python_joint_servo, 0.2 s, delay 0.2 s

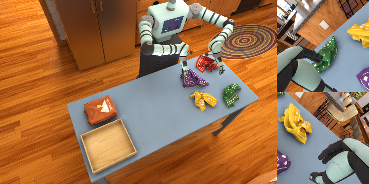R joints 91 49 -84 117 86 -105 139, 479 -97 992, -1 0 -100, 97 -26 -1, 30, tips 13 18 105, 17 61 105, 4 61 105. L joints 78 54 -68 104 79 -97 111, 555 161 1001, 0 0 -100, -98 -21 0, 81, tips 13 11 103, 18 -89 104, 4 -90 105. Torso joints 278. Base. Camera 1168 -851 2098, -50 26 -82, 43 90 3
right.servo_j([1.582, 0.852, -1.474, 2.037, 1.506, -1.830, 2.432])
right.gripper.move(0.030)
right.move_thumb(0.013, 0.018, 0.105)
right.move_index(0.017, 0.061, 0.105)
right.move_middle(0.004, 0.061, 0.105)
left.servo_j([1.355, 0.947, -1.193, 1.819, 1.385, -1.698, 1.930])
left.gripper.move(0.081)
left.move_thumb(0.013, 0.011, 0.103)
left.move_index(0.018, -0.089, 0.104)
left.move_middle(0.004, -0.090, 0.105)
torso.move(0.278)
base.move(0.000, 0.000, 0.000)

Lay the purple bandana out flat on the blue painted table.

right.servo_j([1.571, 0.826, -1.483, 2.013, 1.490, -1.829, 2.445])
right.move_index(0.017, 0.060, 0.105)
left.servo_j([1.354, 0.944, -1.196, 1.817, 1.384, -1.702, 1.941])
left.gripper.move(0.067)
left.move_thumb(0.012, -0.001, 0.104)
left.move_index(0.018, -0.073, 0.105)
left.move_middle(0.004, -0.078, 0.105)
